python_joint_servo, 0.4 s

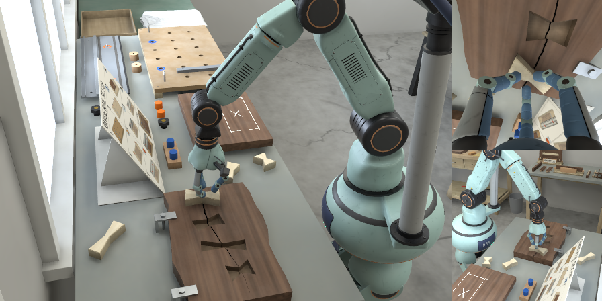R joints -11 19 115 -2 38 5, 409 79 85, -1 0 -100, 99 13 -1, 23, tips 0 -19 146, 18 11 146, -16 9 146. Torso joints 269. Base. Camera 297 1058 916, 5 -81 -58, -100 -9 3
arm.servo_j([-0.184, 0.340, 2.010, -0.038, 0.665, 0.085])
arm.gripper.move(0.023)
arm.move_thumb(0.000, -0.019, 0.146)
arm.move_index(0.018, 0.011, 0.146)
arm.move_middle(-0.016, 0.009, 0.146)
torso.move(0.269)
base.move(0.000, 0.000, 0.000)

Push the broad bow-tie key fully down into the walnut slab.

arm.servo_j([-0.184, 0.364, 1.968, -0.040, 0.676, 0.086])
arm.gripper.move(0.010)
arm.move_thumb(0.000, -0.011, 0.146)
arm.move_index(0.012, 0.008, 0.146)
arm.move_middle(-0.010, 0.006, 0.147)
